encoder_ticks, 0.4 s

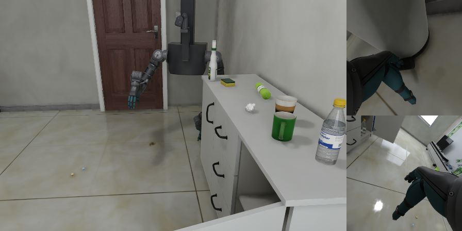R joints 20 30 -7 112 26 -89 17, 560 -301 607, 0 0 -100, 100 0 0, 96, tips 15 -12 123, 21 106 124, 4 106 125, -13 107 122. L joints -1 20 -86 64 26 -55 -130, 7 142 75, 24 -9 -97, 91 -32 25, 96, tips 15 12 123, 21 -106 124, 4 -106 125, -13 -107 122. Torso joints 8. Base. Camera 2304 369 1281, -90 -20 -38, -21 98 -1
2272,2386,1964,3324,2339,1035,2241,96,15,-12,123,21,106,124,4,106,125,-13,107,122,2037,2279,1066,2776,2341,1419,567,96,15,12,123,21,-106,124,4,-106,125,-13,-107,122,8,0,0,2048

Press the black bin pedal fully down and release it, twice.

2272,2388,1965,3324,2340,1034,2239,96,15,-12,123,21,106,124,4,106,125,-13,107,122,2039,2205,1068,2624,2365,1489,521,96,15,12,123,21,-106,124,3,-107,125,-13,-107,122,7,0,0,2048
